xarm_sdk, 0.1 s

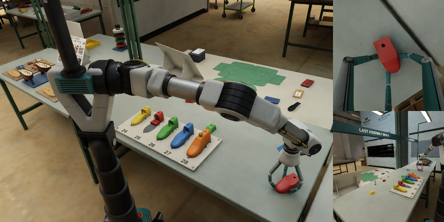R 12 -795 17, 0 0 -100, -97 26 0, 64, tips 0 -36 199, 35 20 199, -33 18 199. Base. Camera -789 -514 954, 80 19 -57, 17 -98 -10
arm.set_servo_cartesian([11.6, -794.9, 17.1, -179.8, -0.2, -105.0])
arm.set_gripper_position(311)
arm.move_thumb(0.0, -36.5, 198.6)
arm.move_index(35.4, 20.3, 199.2)
arm.move_middle(-33.2, 18.3, 199.0)
base.move(0.0, 0.0, 0.0)

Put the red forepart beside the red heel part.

arm.set_servo_cartesian([29.1, -772.4, 58.3, -179.8, -0.1, -104.0])
arm.set_gripper_position(240)
arm.move_thumb(0.0, -27.0, 197.0)
arm.move_index(18.2, 10.4, 196.2)
arm.move_middle(-18.4, 13.0, 196.1)
base.move(0.1, 0.0, 0.0)
